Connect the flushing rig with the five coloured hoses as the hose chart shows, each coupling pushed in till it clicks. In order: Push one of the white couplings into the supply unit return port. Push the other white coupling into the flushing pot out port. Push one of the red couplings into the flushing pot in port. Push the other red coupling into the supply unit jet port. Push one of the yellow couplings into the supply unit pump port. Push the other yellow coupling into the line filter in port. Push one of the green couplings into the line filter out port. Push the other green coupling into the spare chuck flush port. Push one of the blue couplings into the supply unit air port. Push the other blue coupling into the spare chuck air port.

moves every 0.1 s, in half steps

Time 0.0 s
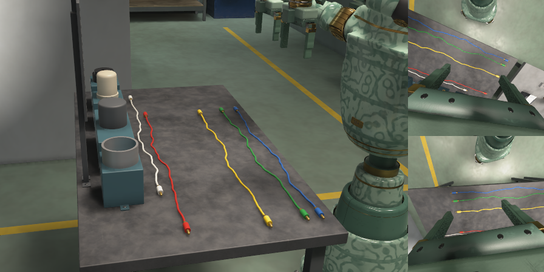C524 R559602692500600499540499408110e577570759 L567593599500600500540500408110e627552561

hold
R500504500 L500502500
R500512500e497512500 L500512500e499510499
R500524500e496526498 L500526500e497522497
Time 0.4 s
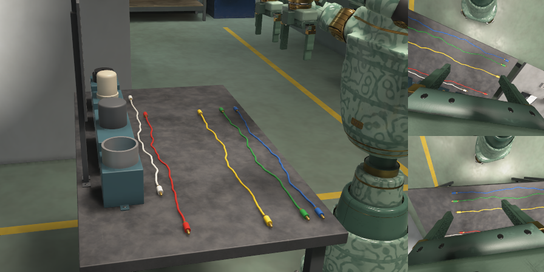C524 R559604692500600499540499408110e577571759 L567594599500600500540500408110e627553561

R500536500e493540498 L499538499e494536494
R499546499e490550498 L499546499e493544490
R499552499e489556500 L500552500e490550487
R500554500e487558501 L500554500501500499500e489552486
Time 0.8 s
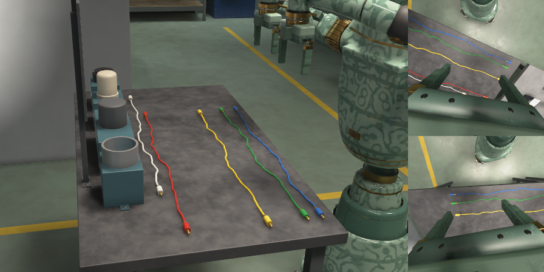C524 R558615692500600499540499408110e575582759 L567606599500600500540500408110e625562559

R500546500501500499500e489552500 L500546500e488548487
R500540500e490546498 L501540499e489544488
R503540500e492548500 L501542499e489546488
R503544500e490552501 L501544501e488550487
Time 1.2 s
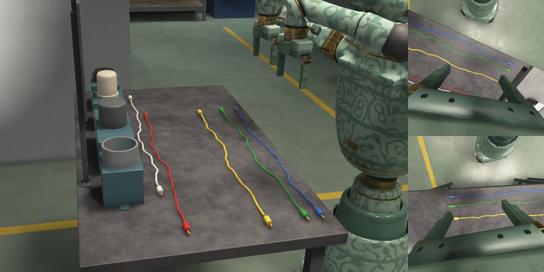C524 R558625692500600500540500408110e572593759 L567616599501600501540500408110e623573556

R500544500e489552500 L501544501e486554485
R500542500e489550500 L501542499e483556485
R501542499e489552500 L501542499e483556485
R501542499e489552500 L500542500e489542488
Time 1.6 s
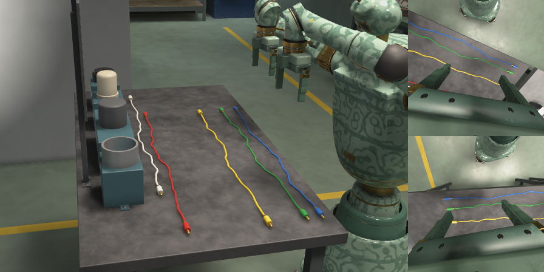C524 R558635692500600500540500408110e570604758 L567625599501600501540500408110e620585553

R501542501e489550500 L500542500e495532491
R503540503e490550501 L499548499e490538490
R503538500e489550500 L490554495501500499500e485548490
R501536499500500500500e487550498 L486554494502500496500e480552491
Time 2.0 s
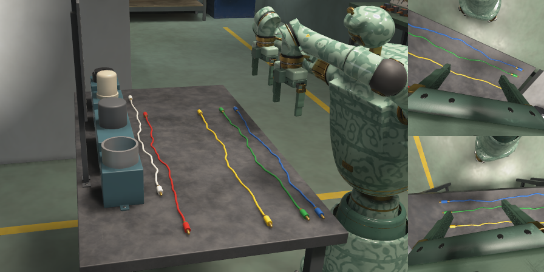C524 R558643692500600500540500408110e567615758 L566635599501600501540500408110e617593550

R503528500e487546498 L489544494502500496500e480546494
R504516502499500501500e493530498 L494526497502500496500e487530495
R504504502e497512500 L500510500501500499500
hold
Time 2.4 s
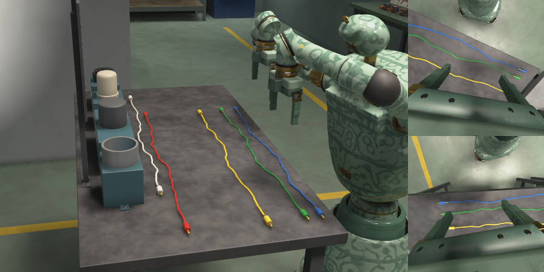C524 R559646692499600499540499408110e566622758 L564641598504600502540500408110e615600549

hold
hold
hold
hold
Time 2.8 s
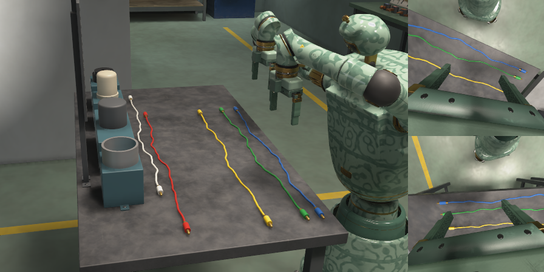C524 R559647692500600499540499408110e566622758 L564641598504600502540500408110e614600549

L501498499499500501500
L497498497498500504500
L493498496497500506500
L492496494497500508500
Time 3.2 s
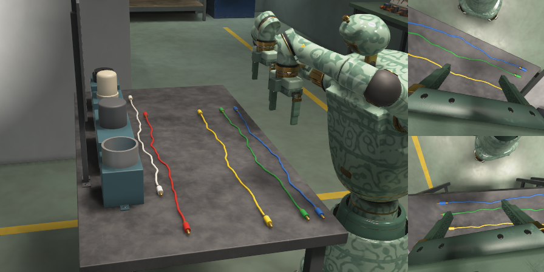C524 R559647692500600499540499408110e566622758 L563641597501600500540500408110e615600549

L487494493495500513500
L483494491493500515500
L481492488491500520500e509492497
R501500501 L478486488489502524500e513488496
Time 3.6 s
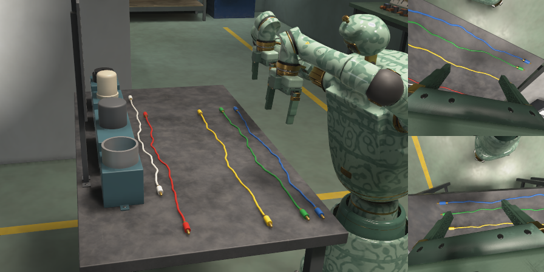C524 R559647692500600499540499408110e566622758 L559640595488599495540500408110e616599548

L473482487489502527500e513492493
L471476486489504529500e513492493
L468472486488504534500e514492492
L465464486486506538500e516492491
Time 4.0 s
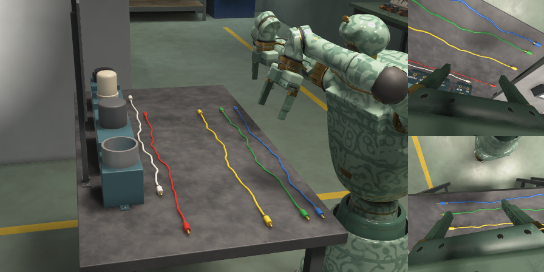C524 R559647692500600499540499408110e566622758 L552634592465593487537501407110e619597547

L464456488485508539500e516492491
L463448491483510543500e517490492
L463440493482514548500e521488491
L465432498479518548500e520492489
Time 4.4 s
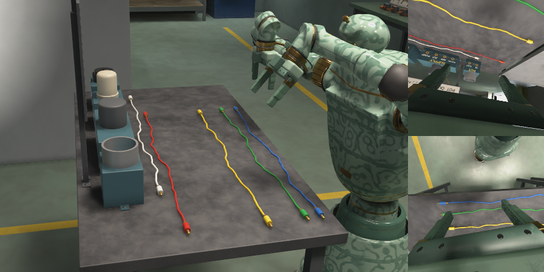C524 R559647692500600499540499408110e566622758 L543622590436574480528499404110e622595545

L467424503476522547500e517494489
L471422511469528549500e517496489
L475422521459536547500e517496489
L478432529444544542500e514496492
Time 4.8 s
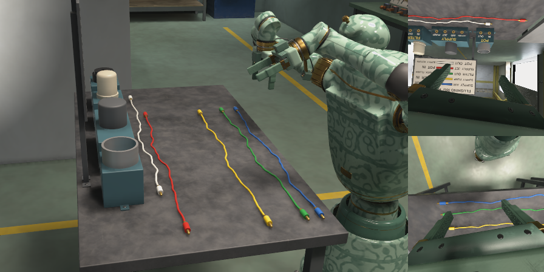C524 R559647692500600499540499408110e566622758 L537606593411542483509479403110e626594543

L481448535428546535500e509500492
L483472538420546526500e502506493
L483492538419542519500e496510496
L483504538418540515500e496510496
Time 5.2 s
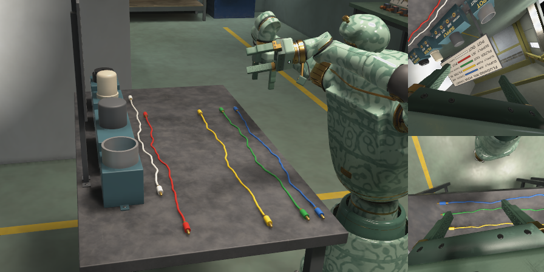C524 R559647692500600499540499408110e566622758 L533601601402519497488428432110e627594542

L485510539416538516500e496508496
L490510542415540520500
L496504551413542525500
L503494558413546533500
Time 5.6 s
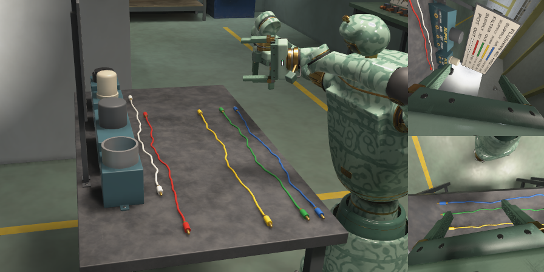C524 R559647692500600499540499408110e566622758 L531602611402508519491401495110e626596542

L515482571414552543500
L533474579414558551500
L552474578418560556500
L566482570425558555500
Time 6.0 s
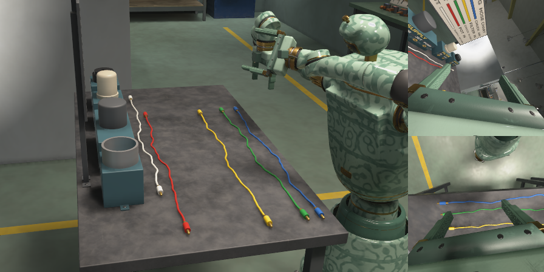C524 R559647692500600499540499408110e566622758 L537597626415497552531416546110e628596540

L573496560426556553500
L578516547425556552500
L577536529424554547500
L573554510422550546500e522498488
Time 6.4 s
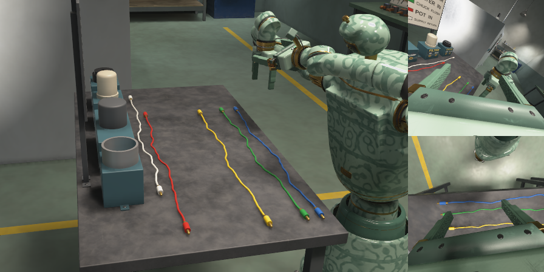C524 R559647692500600499540499408110e566622758 L553600636442508581576469557110e633595537

L565570490420548543500e519502488
L555580468418544539500e519500491
L545582449420540532500e520496492
L536582430421538528500e517498492
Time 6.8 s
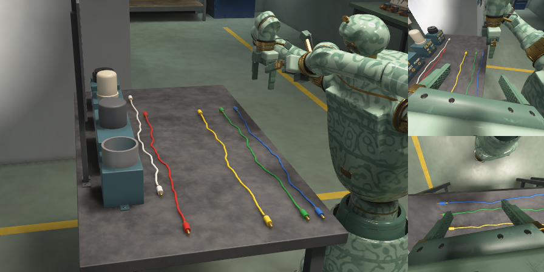C524 R559647692500600499540499408110e566622758 L566619629464549579593529525110e637595535

L529578414422534522500e517498492
L522568402423528518500e517498495
L518556394426524512500e517496495
L517544387430520508500e516496496
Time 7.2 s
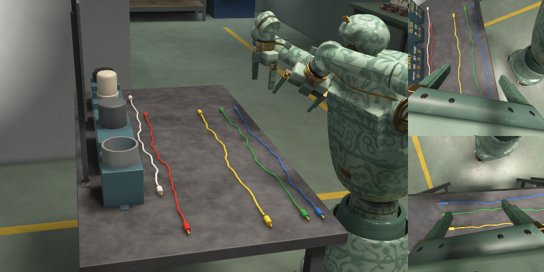C524 R559647692500600499540499408110e566622758 L571634607469581549589543484110e641596533

L517530387433516502500e516492499
L519518389439510500500e516494499
L520508393445506497500e517496498
L524498400449502496500e516496499
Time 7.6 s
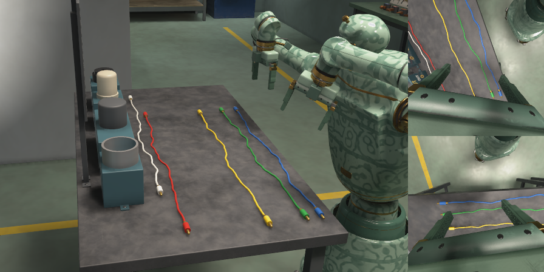C524 R559647692500600499540499408110e566622758 L575638583471595513586532461110e645595531

L526490409453498495500e514496498
L528484419459496492500e513494499
L529482429465494492500e514496498
L529482437469492494500e513496499
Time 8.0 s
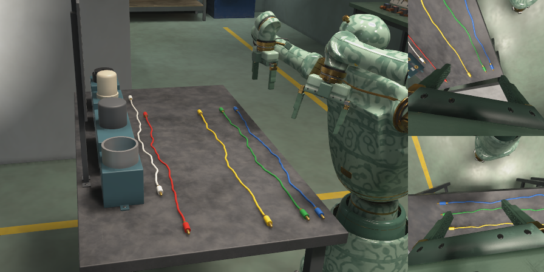C524 R559647692500600499540499408110e566622758 L580635566476596485588515456110e649595530

L528480446475492494500e511496500
L527480455479492492500e511496500
L525482462482490495500e508498500
L522484468485490495500e507498499
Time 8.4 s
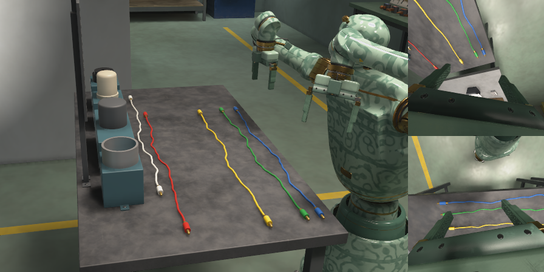C524 R559647692500600499540499408110e566622758 L586631556481593470591505460110e651595530

L522484474489492497500e509500497
L519488479492494497500e507500499
L515490483492494497500e504498502
L510492490494494497500e501498501
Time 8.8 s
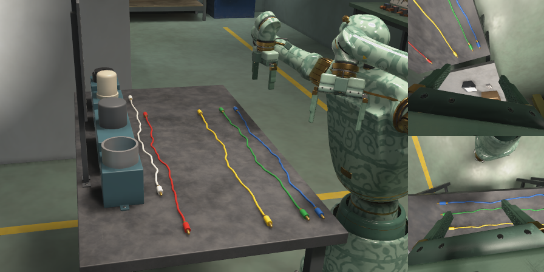C524 R559647692500600499540499408110e566622758 L589629552485592463593501464110e653595529

L509494495
L506496497499498499500
hold
hold
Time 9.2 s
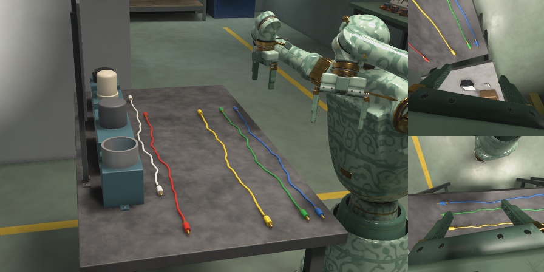C524 R559647692500600499540499408110e566622758 L590628551486592462594500465110e653594530

hold
hold
hold
L503498500
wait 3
B501499500
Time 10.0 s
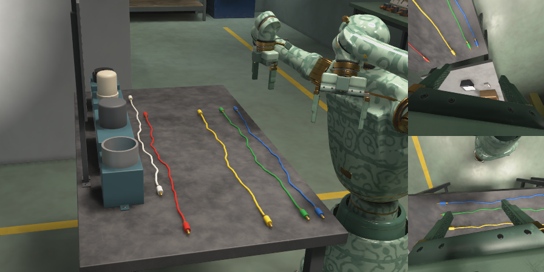C524 R559647692500600499540499408110e566622758 L590628551486592462594500465110e654594530

B503498498
B506496496
B509493494
B513490492
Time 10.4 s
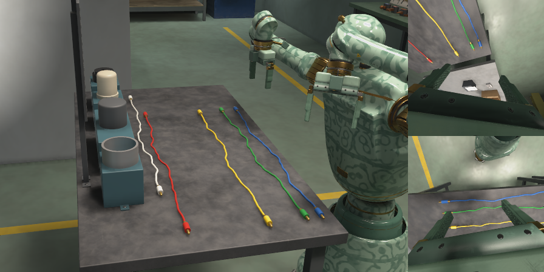C524 R555647694500600499539499408110e564622760 L585628553486592462593500464110e649594530

B516488490
B518486488
B520485487
B522483486
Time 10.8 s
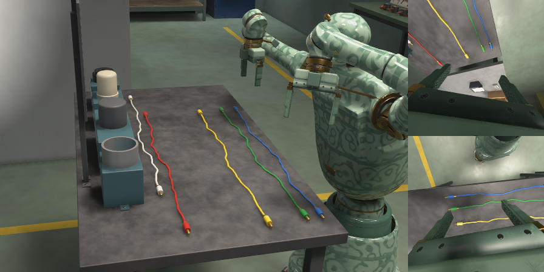C524 R547647701500600499535499406110e558622766 L571628559484592463592500460110e635594534

B524482485
B525481484
B525481484
B525481484
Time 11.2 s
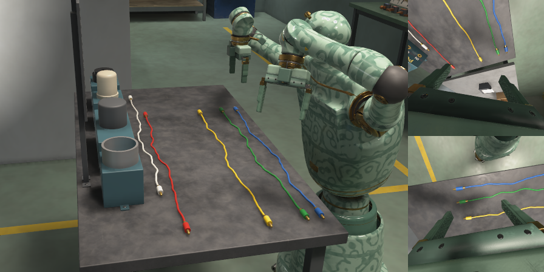C524 R537647709500600499531499405110e550622774 L555628566483592464590500456110e616594539

B524481484
B524482485
B523483485
B521484486
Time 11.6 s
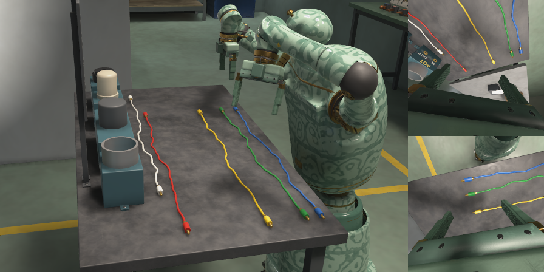C524 R526647720500600499526499403110e543622783 L536628576481592465588500452110e598594545

B519485488
B517487489
B514490491
B511492493
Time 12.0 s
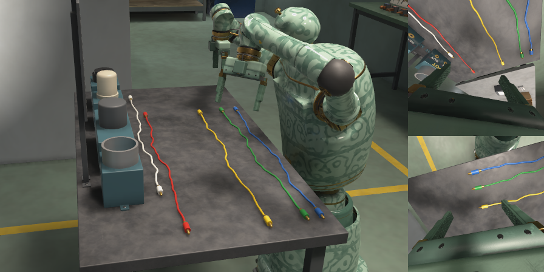C524 R519647726500600499523499403110e538622790 L525628582480592465586500449110e585594549

B508494495
B505496497
hold
hold
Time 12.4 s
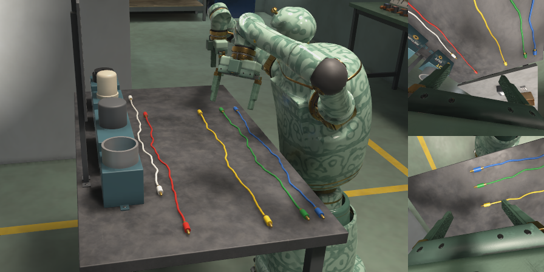C524 R517647728500600499522499403110e536622792 L523628584480592465586500448110e581594551

hold
hold
hold
R484504504500508503497 L492506497500496500500
R467508506500518506493 L483516491500492500493
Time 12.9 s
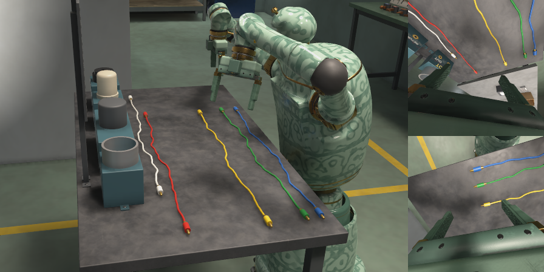C524 R516647728499600499520499402107e536622792 L522629584480592465586500449110e581595551

R447514511498526507500 L472526488500486500500
R436518514500532508495 L465532486500482500488
R432520515501534510500 L464532485500482500500
R430518514500536511495 L462532483499484501496
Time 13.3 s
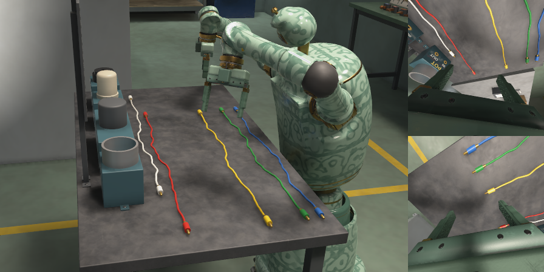C524 R503651731493600500498500400098e535624791 L515635581485592463592499460098e575597552

R430518514500536511500 L462532483500484503500
R430520517503536511495 L464534485501482501495
R430520517503536511500 L464534485500482500500
R430518517503534511495 L464532485499482501496
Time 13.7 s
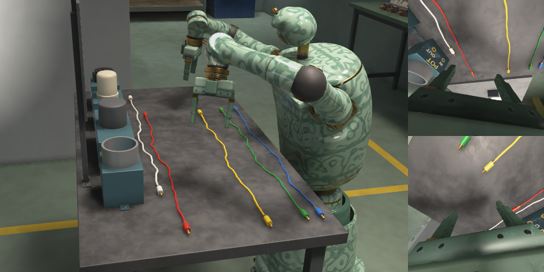C524 R488655735487599503471499404088e532626790 L507643577490592461596499473089e568601554

R430518517504534510500 L464532485499482501500
R430518517504536510496 L462532483500484500495
R430518517505536511500 L464532485501484501500
R432518518507534510495 L465532486500482503496
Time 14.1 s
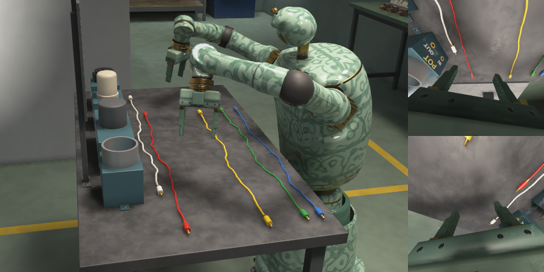C524 R473660739482598511446500416079e527627786 L498650574495592460599499486080e561604556

R433518517507534510500 L464532485499482501500
R432518518507536510495 L462534483500482500495
R432518518507536507500 L464534485500484500500
R433518517507534507495 L464532485499484501495
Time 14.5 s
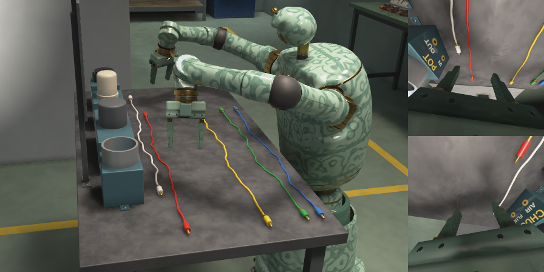C524 R458664743482596521426500433069e520627779 L490658570501591460600499500071e554609560

R433518517508534509500 L462532486500482503500
R434518518510534507495e466490450 L464532488501482501496
R433516517510536507500e468484443 L464532485500484500500
R433514517510534507497e465490434 L464532485499484501497
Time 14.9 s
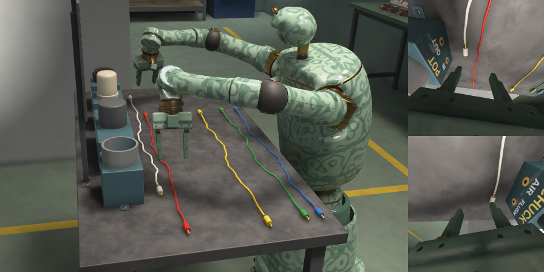C524 R443668747485594531411501455059e513625767 L482665567506591460599499514062e547614566

R442514514508530506500e466498433 L468530486499484501500
R452512513507526504500e471502434 L473524489499488501500
R463508510506520503500 L480516494500492503500
R476504506504514504500 L487510495501494501500
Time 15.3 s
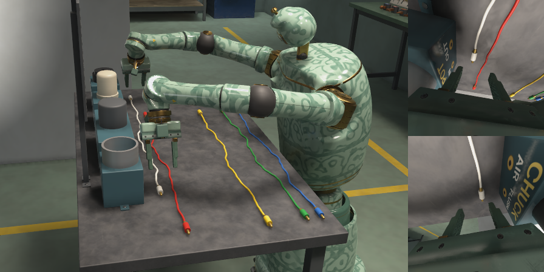C524 R432671750490592538404501473056e506626753 L475671565510591460597500523059e541619571

R487500501503506503500 L494504497500496500500
L499502501499498501497
L501498501499500501497
hold
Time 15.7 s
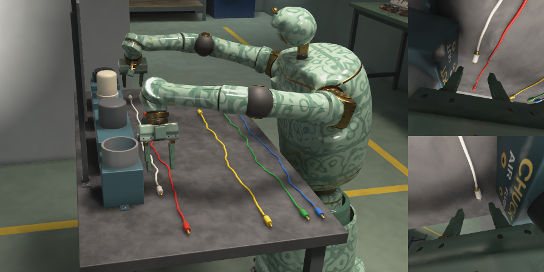C524 R431672750491591540403500476056e505626750 L475672564510591460597500525056e540620573

hold
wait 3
R503498500
hold
hold
